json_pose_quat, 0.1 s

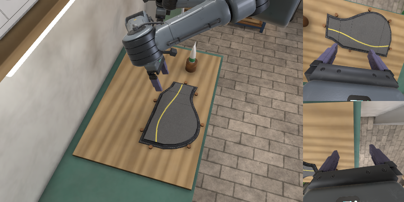R 502 -92 136, 4 3 -100, 40 -92 -2, 94. L 281 277 174, -34 -8 -94, -24 97 0, 94. Base. Camera -109 1064 1111, 31 -55 -78, -86 -51 3
{"right": {"position": [0.502, -0.092, 0.136], "rotation": [0.012, -0.979, -0.204, -0.020], "gripper": 0.094}, "left": {"position": [0.281, 0.277, 0.174], "rotation": [0.179, 0.121, -0.976, 0.021], "gripper": 0.094}, "base": [0.000, 0.000, 0.000]}

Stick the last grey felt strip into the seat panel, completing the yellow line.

{"done": true}
